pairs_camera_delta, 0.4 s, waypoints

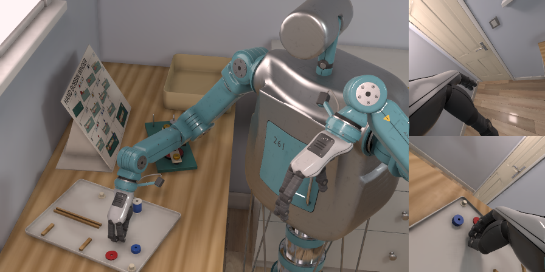R -236 285 1660, -5 84 55, -38 49 -78, 3, tips 15 36 124, 24 53 125, 6 55 125. L 182 116 1082, -5 83 55, 76 -33 56, 96, tips 15 12 123, 21 -106 124, 4 -106 125. Base. Camera 1188, 5 -83 -55

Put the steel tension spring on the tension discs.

R: position x=+27 y=-133 z=+74 rotation rx=-0.1 ry=+0.0 rz=+0.0 grip=-3 thumb thumb_x=+2 thumb_y=+12 thumb_z=-4 index index_x=-2 index_y=-5 index_z=-2 middle middle_x=+0 middle_y=-7 middle_z=-3 | L: position x=+0 y=+0 z=+0
